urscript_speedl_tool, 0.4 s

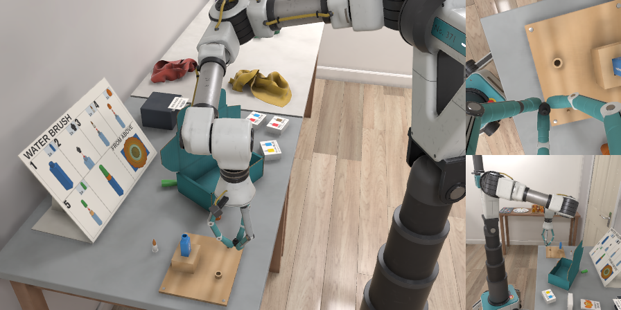R 7 807 740, 2 100 0, -53 1 85, 6, tips 0 -9 199, 10 6 199, -7 4 199. Base. Camera 893, 0 60 80, 100 0 0

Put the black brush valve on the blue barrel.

speedl(in_tool([0.142, 0.106, -0.061, 0.00, -0.01, 0.00]), a=5)
rq_move(255)
set_thumb([0.000, 0.000, 0.000])
set_index([0.000, 0.000, 0.000])
set_middle([0.000, 0.000, 0.000])
set_base([0.000, 0.000, 0.000])
